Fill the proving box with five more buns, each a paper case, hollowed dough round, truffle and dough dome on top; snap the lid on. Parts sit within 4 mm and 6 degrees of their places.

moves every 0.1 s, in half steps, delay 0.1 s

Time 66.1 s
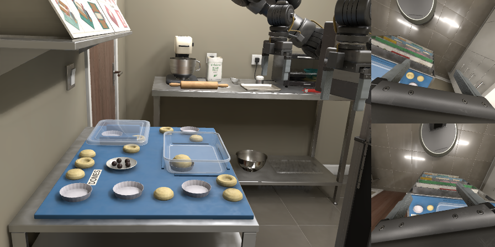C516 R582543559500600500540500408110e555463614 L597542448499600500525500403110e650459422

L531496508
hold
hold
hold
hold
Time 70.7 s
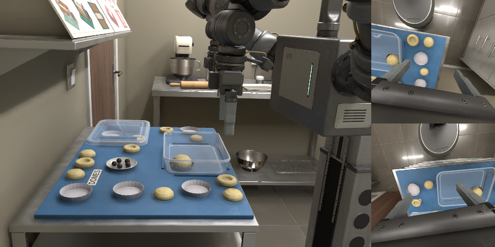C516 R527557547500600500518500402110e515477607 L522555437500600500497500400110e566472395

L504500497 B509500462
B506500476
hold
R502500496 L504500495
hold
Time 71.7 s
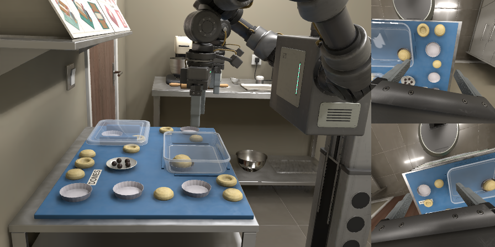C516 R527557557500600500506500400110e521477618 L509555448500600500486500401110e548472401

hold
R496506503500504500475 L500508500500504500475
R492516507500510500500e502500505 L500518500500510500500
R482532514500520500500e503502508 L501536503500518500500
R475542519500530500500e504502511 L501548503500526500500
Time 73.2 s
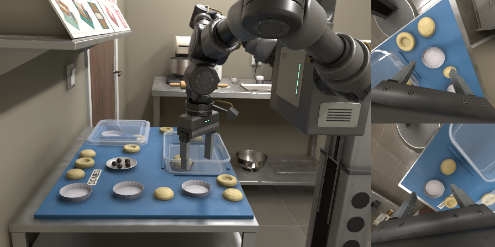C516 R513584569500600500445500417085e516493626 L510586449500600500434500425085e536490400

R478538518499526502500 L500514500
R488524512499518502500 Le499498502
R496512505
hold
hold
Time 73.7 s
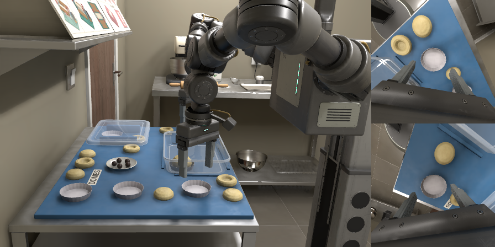C516 R508592573500600500429500430085e515501629 L510590449500600500429500430085e534492401

hold
L499520502
L500540500
L502554501
L500552500
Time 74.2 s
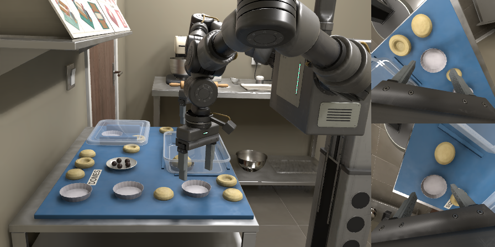C516 R508592573500600500429500430085e515501629 L510593449500600500429500429085e533494401

L500540500
L500526500
hold
L502504501
hold
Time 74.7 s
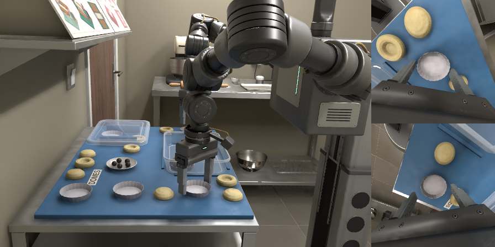C516 R508592573500600500429500430085e515501629 L510602449500600500429500430085e530501401

L501500498500500500497
L501500498500500500496
hold
L500500500500500500497
hold
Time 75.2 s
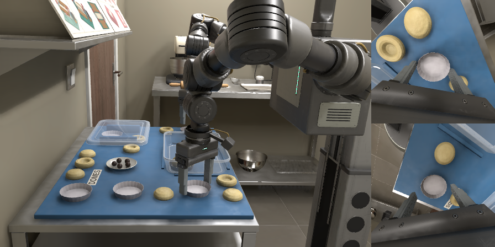C516 R508592573500600500429500430085e515501629 L510602449500600500429500430079e530501401

hold
L502490501
L501472503
L503450512500500500497
L509428531500500500496
L520428561500500500509
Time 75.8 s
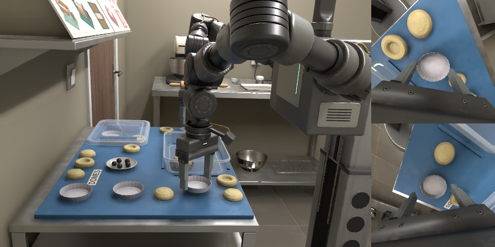C516 R508592573500600500429500430085e515501629 L510597449500600500429500429078e532497401

L528446589
L533474611500502500497
L535490621500502500509
L533500616e456486605
L531504602
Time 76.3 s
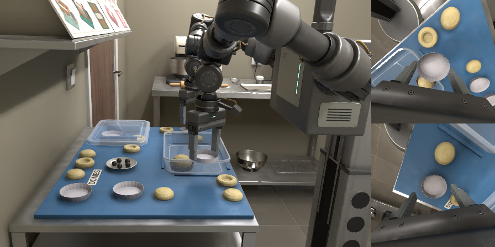C516 R508592573500600500429500430085e515501629 L516586470500600499429499430078e525489417

L524514574
R501498498 L514528545
L505546518
L500558504
L500556500
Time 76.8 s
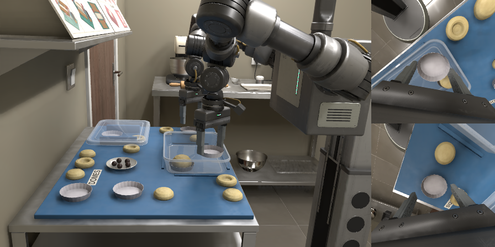C516 R508592573500600500429500430085e515501629 L521591487500600500429500430078e518491434

L500546500
L501528498500500500510
L501512498500500500503
hold
L500500500
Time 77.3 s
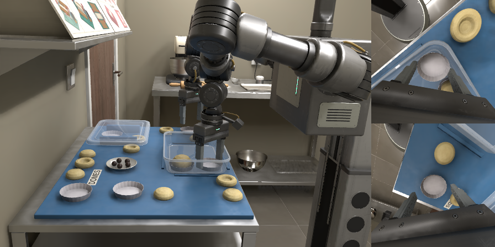C516 R508592573500600500429500430085e515501629 L521601487500600500429500430080e515500435

L502500501500500500497
hold
L500500500500500500497
hold
hold
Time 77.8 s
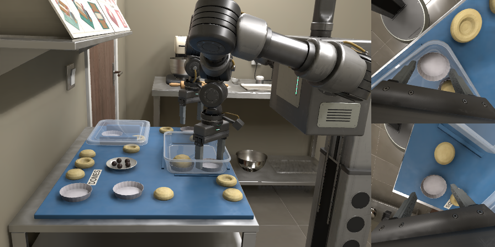C516 R508592573500600500429500430085e515501629 L521601487500600500429500430084e515500435

hold
R498524499e492512494 L500482500e506480501
R497548501500500500497e486528491 L500464500e512464497
R497554501 L501444498
R500542500500500500497 L503438495
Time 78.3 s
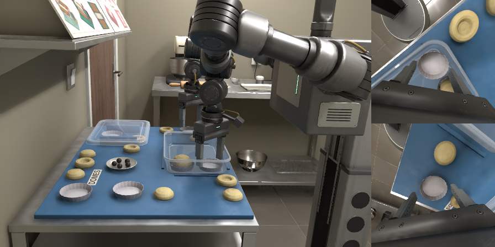C516 R508596573500600500429500430082e514503628 L521598486500600500429500430080e516496435

R500520500 L510450478497496496500
R501510498 L518470458494494495497
L526488433492490489500
R495504497499500502497 L530496419488488488500
R498500499 L536500411487488485497e524492445
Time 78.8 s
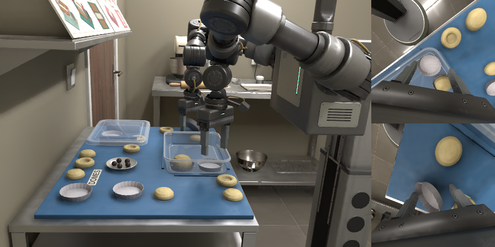C516 R508602573500600500429500430079e513507627 L524588480503600497431500427077e521489428

R503498499500500500497 L537498418488490488500
L530498437492492489497
R500496500500500500497 L520498459495494493500
R497482501 L508500479497496496497
R497464496500500500497
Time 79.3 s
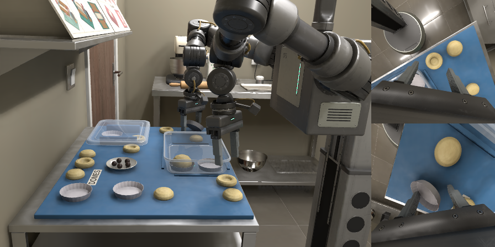C516 R508602573500600500429500430070e513507627 L532588462513599490437500422071e526488417

R496444480 L500500500498500499497
R494434457500500500497
R486438427 L500500500500500500500
R483454403500500500497
R480476386e473476391
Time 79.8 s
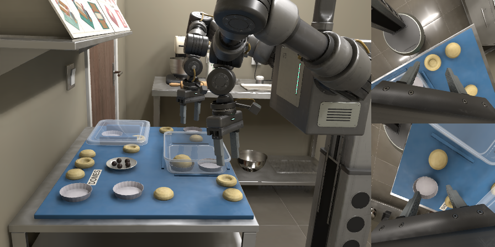C516 R506590566500600500429500430064e513498621 L532588462514598489438500422065e526488416

R480490381500500500497
R478498380
R480500384498500499497
R482502398
R485506415499500502497
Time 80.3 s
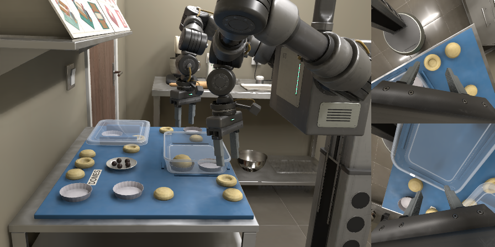C516 R501587538500600500429501430055e507496594 L532588461514598489438500422065e526488416

R489522444
R494538471499500502497
R498554490
R500560500498500499497
R499552502
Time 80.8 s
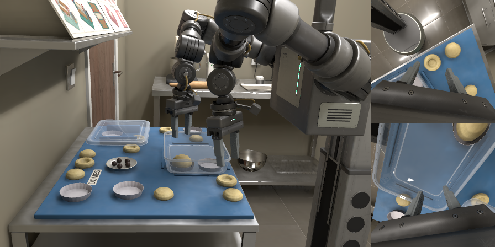C516 R499593525500600500429500430049e505501581 L532588461514598489438500422065e526488416

R499538502500500500535
R500520500
hold
hold
hold
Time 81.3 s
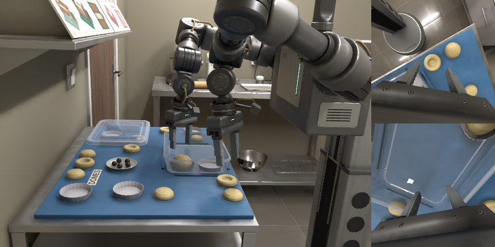C516 R498601525500600500429500430070e503507580 L532588461514598489438500422065e526488416

hold
hold
hold
R500482500 L500526500
R500464500 L500552500
R499444502 L501570498
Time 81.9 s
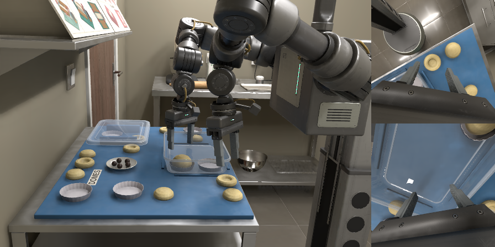C516 R498600525500600500429500430081e503507581 L532589461514599489438500422065e526489416

R501438507 L500568500
R507450523 L500550500
R513470546500500500504 L502532501500500500482
R518488573e506482570 L502514501
R522496593
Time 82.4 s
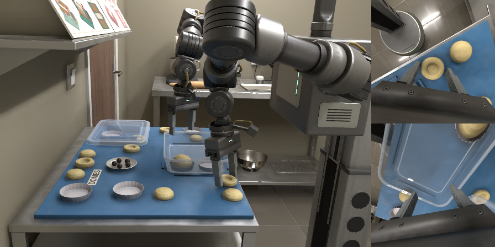C516 R499589529500600500429500430081e505498586 L532603461514598489438500422064e520501418

R526500602
R527502604
R526504602
R525508601
R525514596
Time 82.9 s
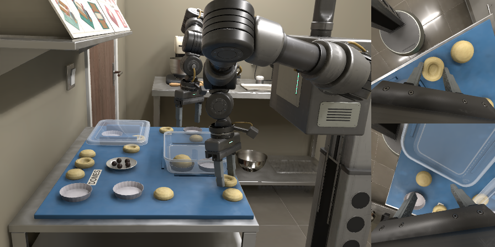C516 R505589553500600500429500430085e509497609 L532604461514598489438500422047e520502418

R523518591e530514585 L500496500
R517518570e525510563 L500482500e507478503
R511512547 L500462500
R506504520 L500438500
L500424500
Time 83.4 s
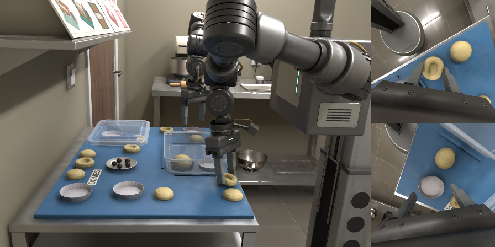C516 R510592572500600500429500430085e515500628 L532600461514598489438500422047e521498418

L495426511
R500500500 L489438528500504500500
L478464558500508500500
L468484585500512500500e473482583
L462500597500512500500e467494602
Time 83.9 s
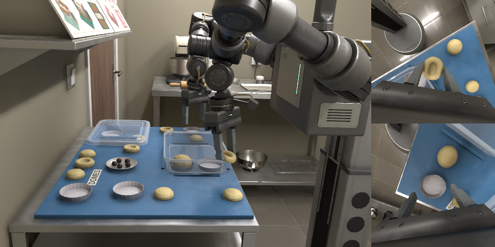C516 R511592572500600500429500430085e515500628 L530585466513599489436500423047e525486421

L462506593500512500500
L474520567500510500500
L484536541
L494550517
L497556505
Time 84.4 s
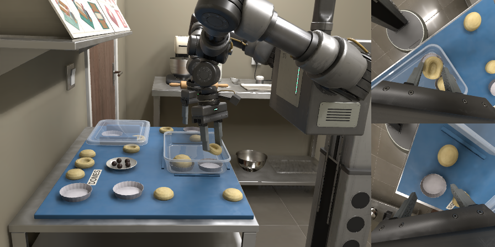C516 R510592573500600500429500430085e515500628 L522588485513598488430500429047e518488441

L498548499
L500536500500502500513
L502520501
hold
hold
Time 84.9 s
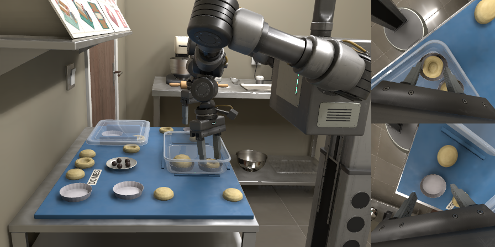C516 R510592573500600500429500430085e515500628 L522598486513598488429500429060e514496443

hold
hold
R501526498 L500484500
R501550498500500500497 L499466497
R502556501500500500496 L492450494501502503500
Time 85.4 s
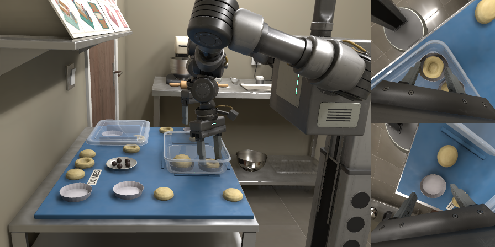C516 R510593573500600500429500430085e515501628 L522598486513598488429500429060e515496443

R500540500 L482446487503504504500e523452476
R500520500500500500497 L462460468505512504500e524462460
L440480449508518506525e521482443
L420496435512524508500e520500427
L410500430513526511500
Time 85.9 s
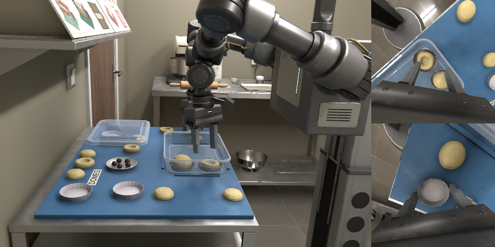C516 R511602573500600500429500430078e513507627 L515588481509599490424500435060e519488435

R500502500500500500497 L407500426513528511500
L409500427513528511500
R502500501500500500496 L409500427514528509500
R500500500500500500509 L410502428515528510500e521512448
L409508427516528508500e515528451
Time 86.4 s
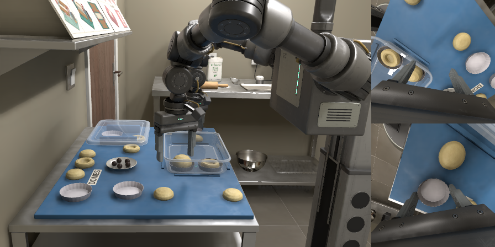C516 R511602573500600500429500430076e513508627 L493588463500600500412500453085e524491418

R500498500500500500497 L409514427514528507500e507542459
R500484500500500500509 L413518431514528507500e497552470
R498464495 L419518437514526507500e494548480
R494442480 L440514453511520505500e494536490
R491432458 L462508468507512503500
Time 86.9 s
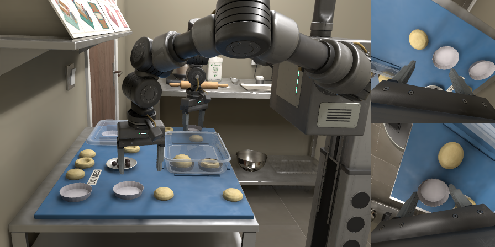C516 R510599572500600500429500430076e513505627 L472591446497599514403501475085e526500409

R483438430 L480502486
R477456405500500500509e477462409
R472476387e472476389
R470490383 L500502500
R472498384
